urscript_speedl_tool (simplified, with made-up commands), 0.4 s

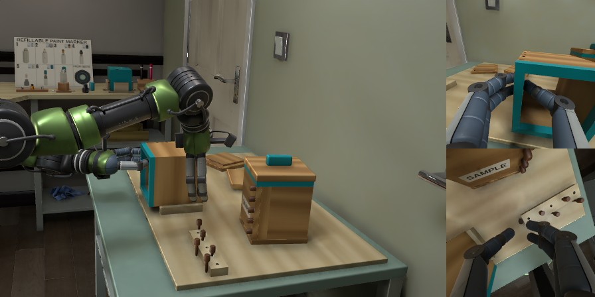R -26 387 968, 11 99 -13, -9 -12 -99, 19, tips 0 -19 146, 12 17 146, -12 17 146. L -166 383 1172, 90 0 43, 43 2 -90, 5, tips 0 11 142, 12 -12 145, -12 -12 145. Base. Camera 1296, 2 28 96, 100 -6 0

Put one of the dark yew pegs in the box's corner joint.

right: speedl(in_tool([0.001, 0.002, 0.005, -0.02, -0.02, 0.04]), a=5)
right: rq_move(217)
right: set_thumb([0.000, 0.000, 0.000])
right: set_index([0.000, 0.000, 0.000])
right: set_middle([0.000, 0.000, 0.000])
left: speedl(in_tool([0.000, 0.000, 0.000, 0.00, 0.00, 0.00]), a=5)
left: rq_move(255)
left: set_thumb([0.000, 0.000, 0.000])
left: set_index([0.000, 0.000, 0.000])
left: set_middle([0.000, 0.003, -0.003])
set_base([0.000, 0.000, 0.000])
